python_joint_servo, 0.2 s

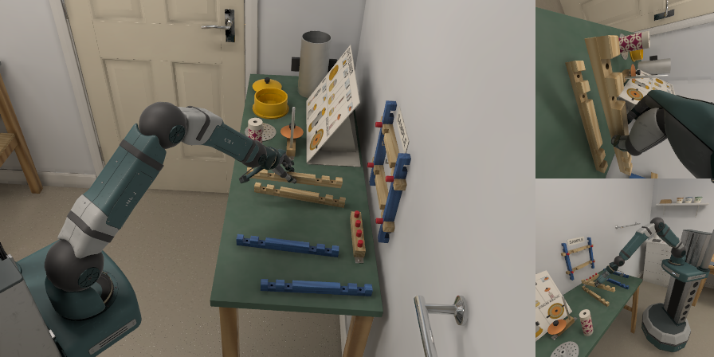R joints -4 44 92 -8 -53, 760 35 108, 44 -45 -78, 72 69 1, 8, tips 15 30 124, 16 61 125, 6 45 63. Torso joints 607. Base. Camera -111 -741 1095, 53 54 -65, 73 -69 2
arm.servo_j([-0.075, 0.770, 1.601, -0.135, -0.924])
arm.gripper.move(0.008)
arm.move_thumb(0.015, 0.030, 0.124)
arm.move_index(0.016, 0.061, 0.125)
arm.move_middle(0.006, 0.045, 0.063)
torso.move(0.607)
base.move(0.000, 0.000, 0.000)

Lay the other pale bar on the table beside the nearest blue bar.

arm.servo_j([-0.012, 0.673, 1.768, -0.173, -0.887])
arm.gripper.move(0.000)
arm.move_thumb(0.016, 0.038, 0.122)
arm.move_index(0.017, 0.053, 0.123)
arm.move_middle(0.006, 0.045, 0.064)
